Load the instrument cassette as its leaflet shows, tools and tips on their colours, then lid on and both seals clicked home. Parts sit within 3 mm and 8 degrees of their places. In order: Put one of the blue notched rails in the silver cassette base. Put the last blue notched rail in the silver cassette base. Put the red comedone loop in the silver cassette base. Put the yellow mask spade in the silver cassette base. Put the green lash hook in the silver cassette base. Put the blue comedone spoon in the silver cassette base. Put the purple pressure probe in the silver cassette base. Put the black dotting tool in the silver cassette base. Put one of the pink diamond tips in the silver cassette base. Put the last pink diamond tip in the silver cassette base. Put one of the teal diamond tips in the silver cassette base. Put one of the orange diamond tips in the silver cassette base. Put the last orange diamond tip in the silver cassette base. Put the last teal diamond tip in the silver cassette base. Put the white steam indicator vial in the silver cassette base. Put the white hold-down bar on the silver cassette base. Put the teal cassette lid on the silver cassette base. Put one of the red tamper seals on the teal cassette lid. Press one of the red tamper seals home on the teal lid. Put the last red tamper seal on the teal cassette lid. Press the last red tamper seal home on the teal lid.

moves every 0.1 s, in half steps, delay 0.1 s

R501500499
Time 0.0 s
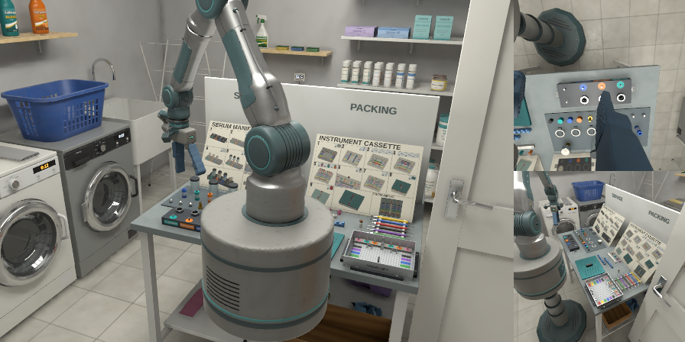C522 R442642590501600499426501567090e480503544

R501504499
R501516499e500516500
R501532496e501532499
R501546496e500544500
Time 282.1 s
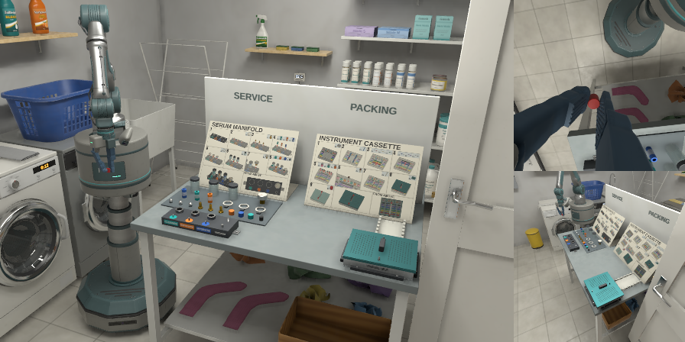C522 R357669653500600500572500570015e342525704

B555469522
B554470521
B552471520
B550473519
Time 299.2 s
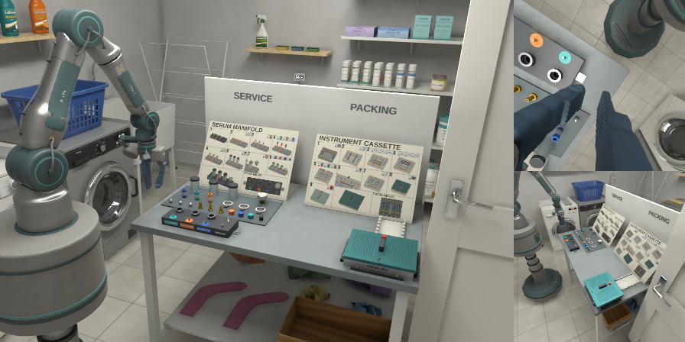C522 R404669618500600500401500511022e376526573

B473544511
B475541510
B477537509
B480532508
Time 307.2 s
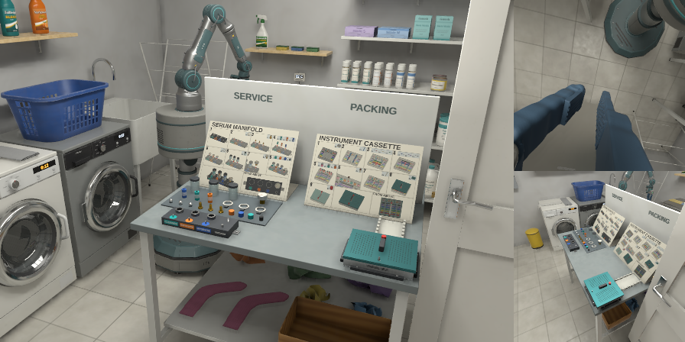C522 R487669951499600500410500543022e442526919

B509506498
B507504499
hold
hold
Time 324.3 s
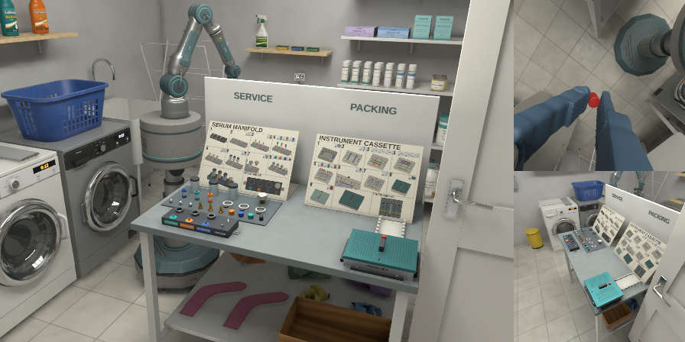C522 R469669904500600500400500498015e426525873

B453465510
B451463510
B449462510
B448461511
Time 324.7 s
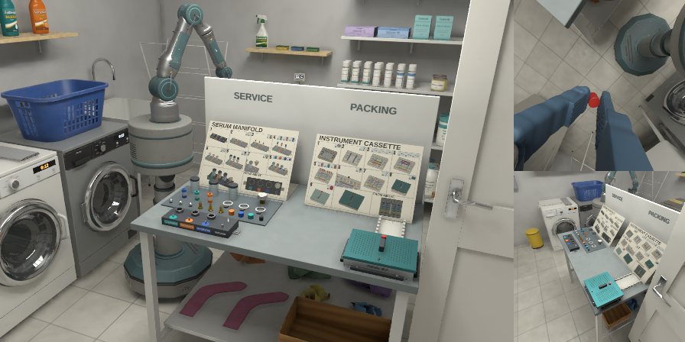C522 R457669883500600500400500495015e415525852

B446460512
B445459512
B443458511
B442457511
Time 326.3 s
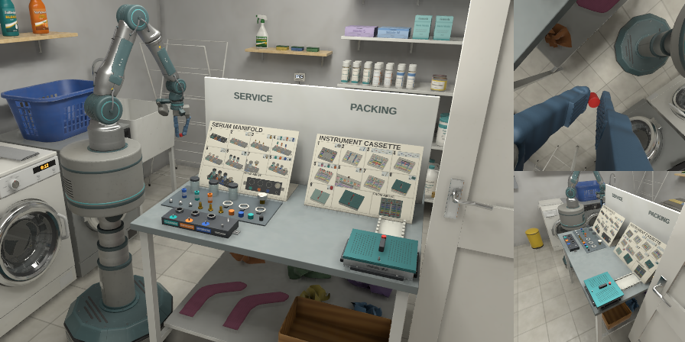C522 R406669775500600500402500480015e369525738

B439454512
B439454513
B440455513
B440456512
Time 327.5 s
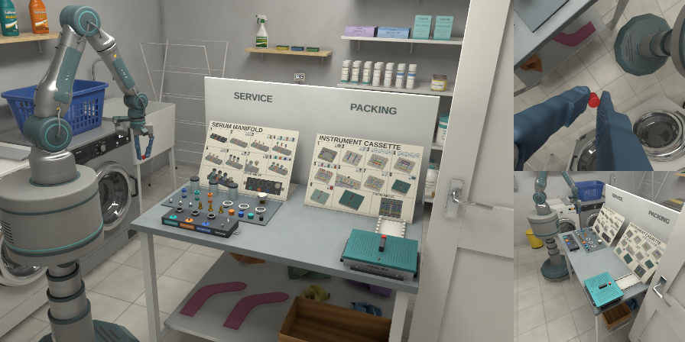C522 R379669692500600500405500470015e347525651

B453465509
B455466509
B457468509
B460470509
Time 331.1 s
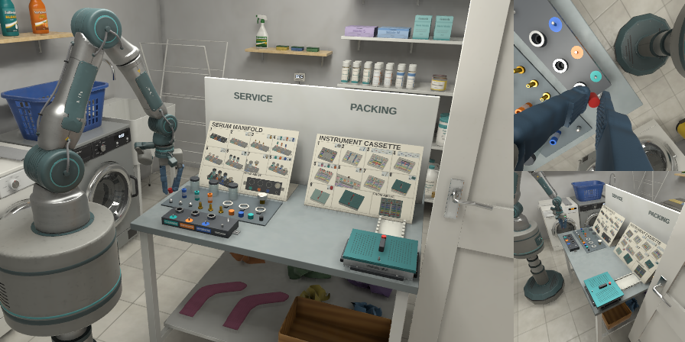C522 R430669607500600500403500475015e391525569

B543440471
B543440471
B543441471
B542442472
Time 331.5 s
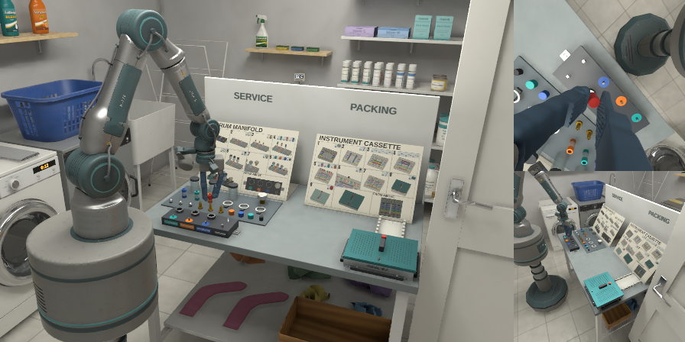C522 R467669593500600500401500484015e424525559

B541443473
B539445473
B538448474
B535452477
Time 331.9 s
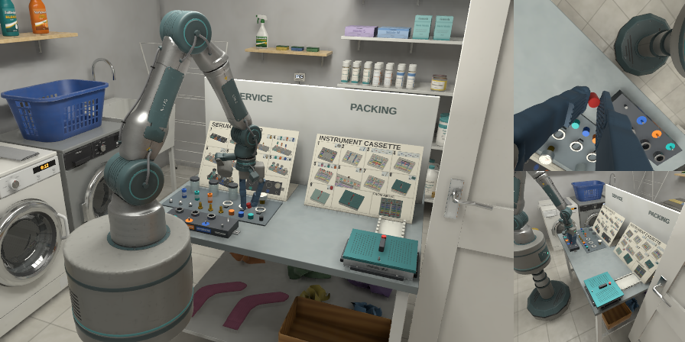C522 R500669578500600500400500492015e455525546

B533456479
B529460480
B526464482
B522469485
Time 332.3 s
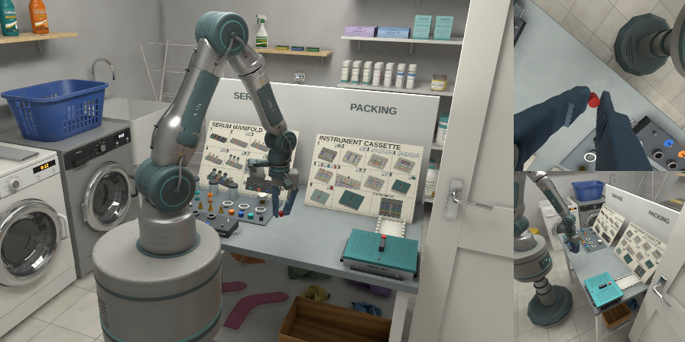C522 R525669564500600500400500498015e480525535

B519475488
B514481491
B510487494
B505493497
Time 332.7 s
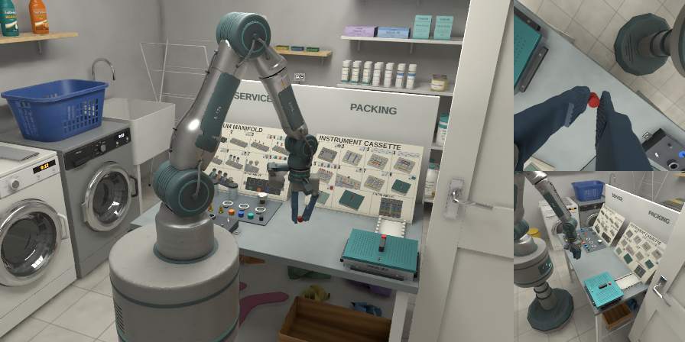C522 R538669556500600500400500501015e493525528

hold
hold
hold
hold
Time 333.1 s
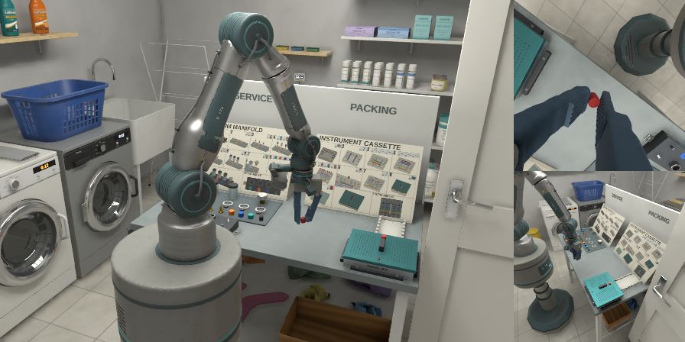C522 R539669555500600500400500502015e495525526

R521504492500504503500
R546506482500508506500
R576512472501514511500
R599514465501518514500
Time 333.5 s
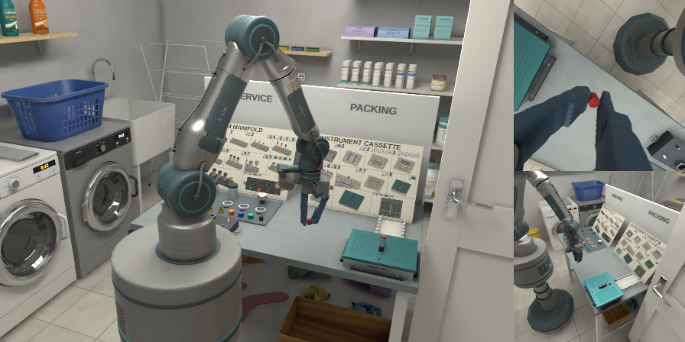C522 R546670553497600501400497506015e499527526

R613516462499520516500
R616516462499520516500
R614516463502520515500
R613516462504520514500
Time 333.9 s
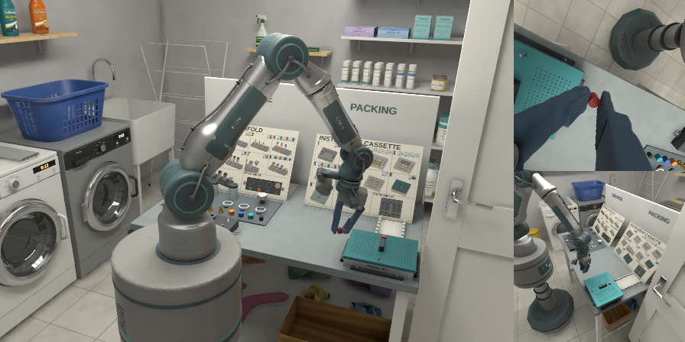C522 R570673545484599503403484520015e518537524

R610518462504518514500
R603520467502518513500
R575524476502514510500
R545524486502508504500
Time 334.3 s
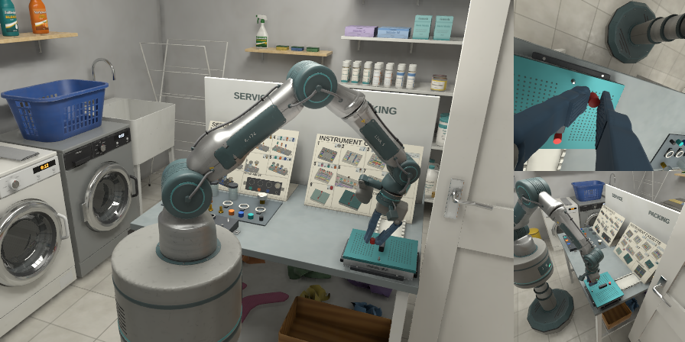C522 R593677537474596508410472533015e536553519

R519516493
hold
hold
hold
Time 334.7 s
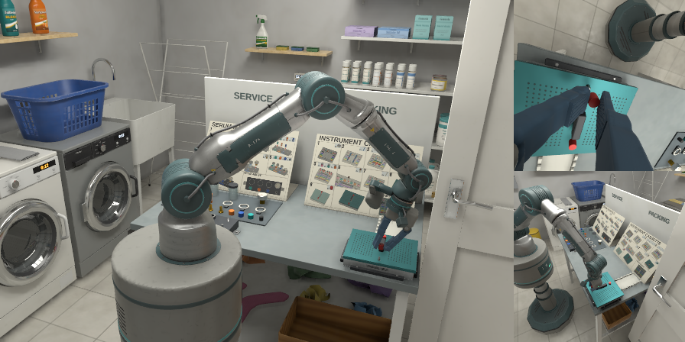C522 R597680536473596509411471534015e541559517

R497518500501500501500
R497534500
R497538497501500501500
R497528497
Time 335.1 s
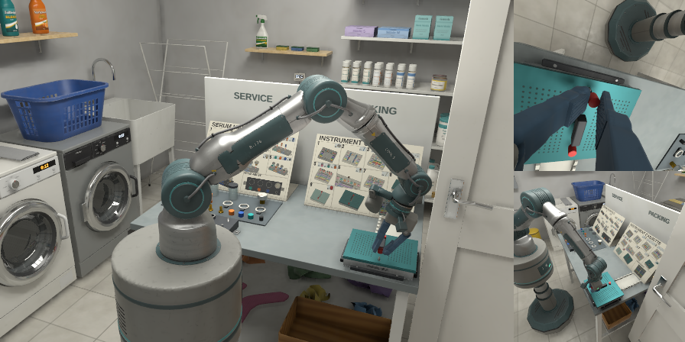C522 R597684536472595510411470534015e542561517

R499522499
R497520500
hold
hold
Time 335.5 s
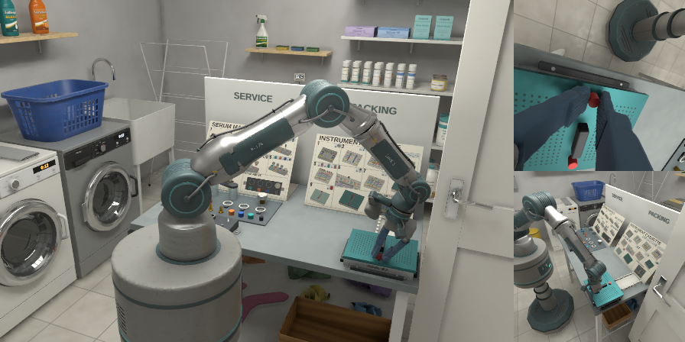C522 R597689535472595510411470534015e544564517

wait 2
R497500500500500500510
R496498502500500500507
R496482502
R500466500498500496500
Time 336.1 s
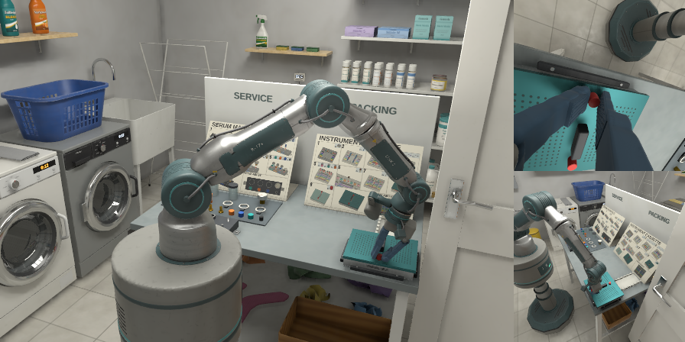C522 R597689535472595510411470534016e544564517

R512476492488500468500
R522494488482500446500
R514504494487500458500
R504510498495500482500
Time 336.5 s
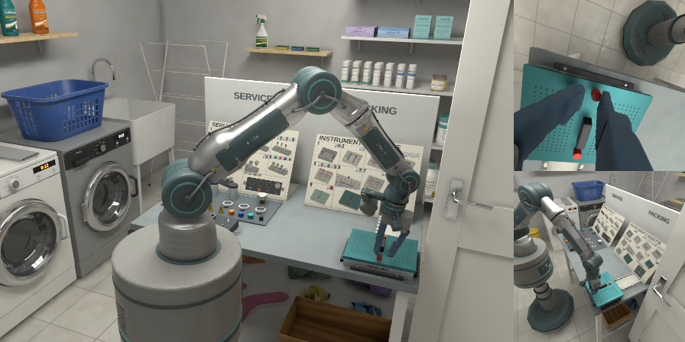C522 R599685534492600503407491535022e537554519

R500518500
R499520499
R499524499
R499530499
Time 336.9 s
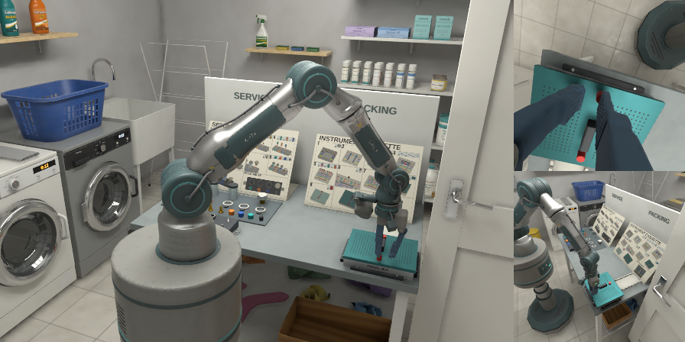C522 R600686534500600501407499536022e536553520

R499532499
hold
hold
R499530499500500500538
hold
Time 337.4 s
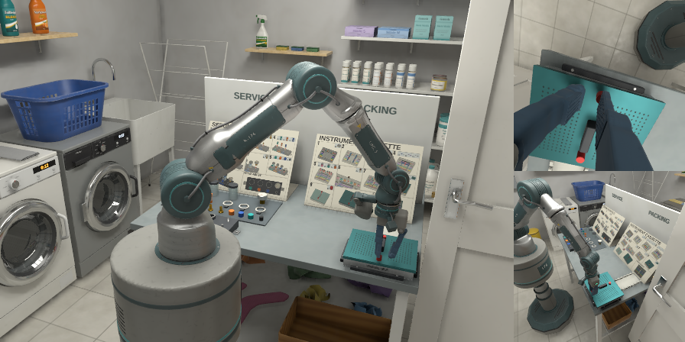C522 R600687534499600501407499536022e536554520

hold
hold
hold
hold
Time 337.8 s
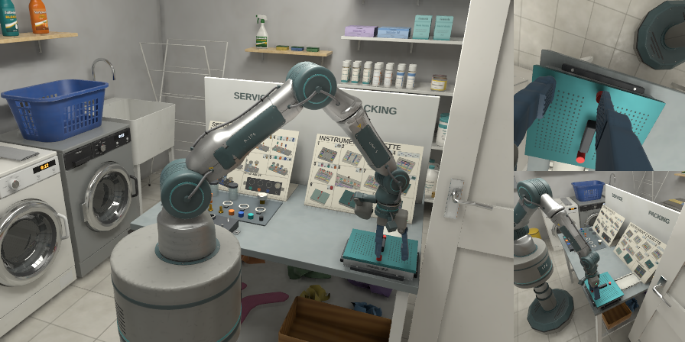C522 R600687534499600501407499536060e536554520

R499522499
R499508499
R499496499
R499488499
R493470496
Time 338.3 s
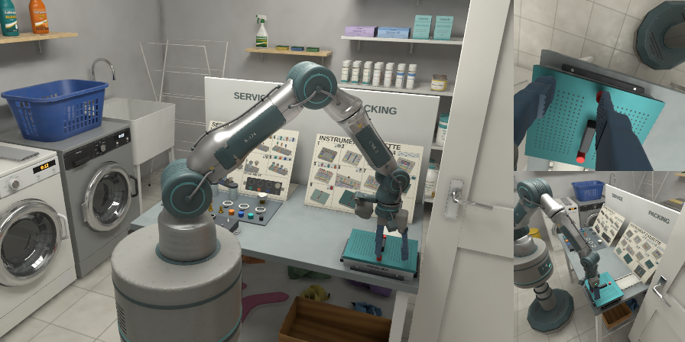C522 R600686534499600501407499536060e536553520

R487442494
R481414491
R473396489
R473404489
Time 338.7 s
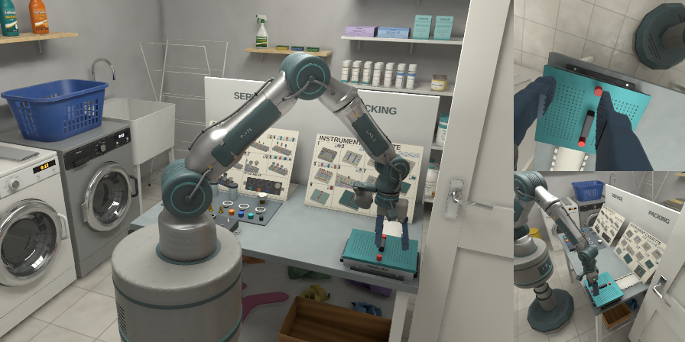C522 R598675533500600501407499536060e529546518

R478430491
R487462494
R493486496
R496498499
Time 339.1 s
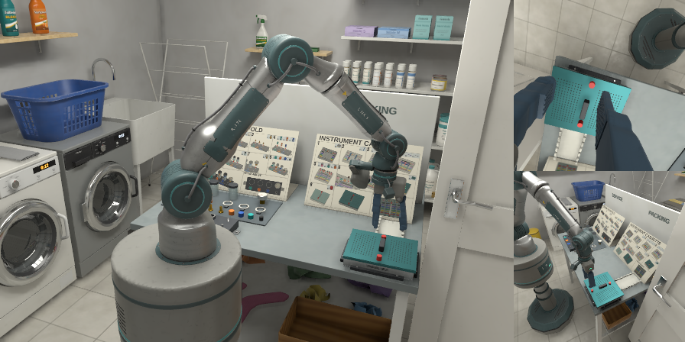C522 R594659531500600501407500536060e520537515

hold
hold
hold
hold
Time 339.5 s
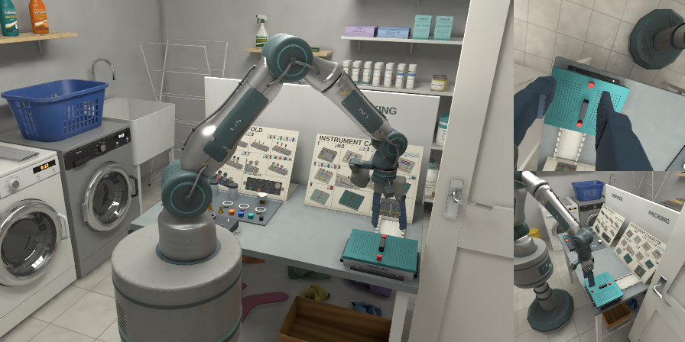C522 R594659531499600501407499536060e520537515

hold
hold
hold
hold
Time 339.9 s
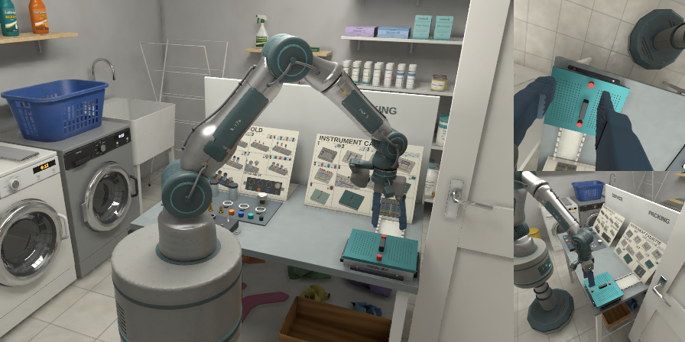C522 R594659531499600501407499536060e520537515

done
